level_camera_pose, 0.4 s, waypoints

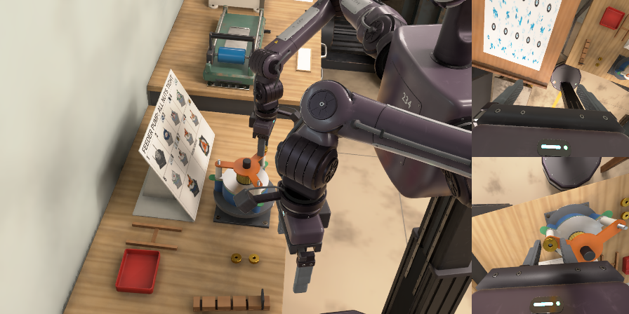R 120 1060 1250, 0 100 0, -27 0 -96, 38. L 117 704 561, 0 100 0, -14 0 99, 110. Base. Camera 1245, 2 66 75, 100 -4 0
R530765563500600500473500404038 L529676390500600500486500599110 B500500500

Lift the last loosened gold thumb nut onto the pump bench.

R530765563500600500475500403000
